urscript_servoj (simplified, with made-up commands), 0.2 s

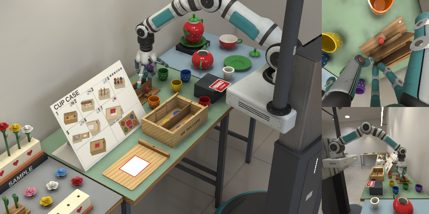R joints -12 58 73 0 49 2, 699 139 88, 0 0 -100, 98 18 0, 11, tips 0 -13 147, 112 -37 129, 8 11 147, -8 11 146, -112 -37 129. Torso joints 753. Base. Camera -849 1550 1435, 58 -56 -59, -70 -71 -1
servoj([-0.2149, 1.0065, 1.2747, -0.0042, 0.8580, 0.0400])
rq_move(237)
set_thumb([0.000, -0.013, 0.147])
set_index([0.112, -0.037, 0.129])
set_middle([0.008, 0.011, 0.147])
set_ring([-0.008, 0.011, 0.146])
set_little([-0.112, -0.037, 0.129])
set_torso([0.753])
set_base([0.000, 0.000, 0.0000])

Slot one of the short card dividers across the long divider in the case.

servoj([-0.2162, 1.0089, 1.2737, -0.0072, 0.8502, 0.0430])
set_index([0.112, -0.037, 0.130])
set_little([-0.112, -0.037, 0.130])
